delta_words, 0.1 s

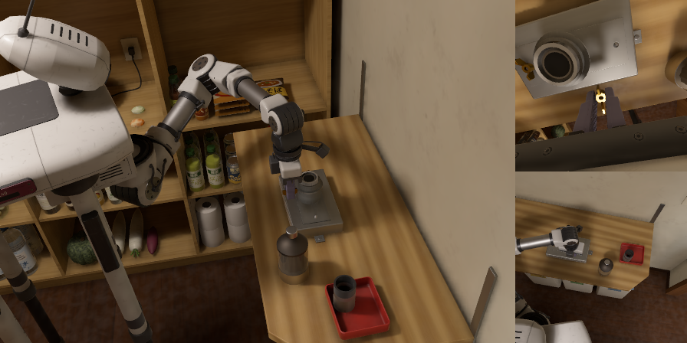R 9 903 972, 0 100 -1, 12 -1 -99, 14. Base. Camera 1007, -5 65 76, 100 8 0

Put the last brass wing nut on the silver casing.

R right 48 down 3 near 24 tipaway 0 close 14
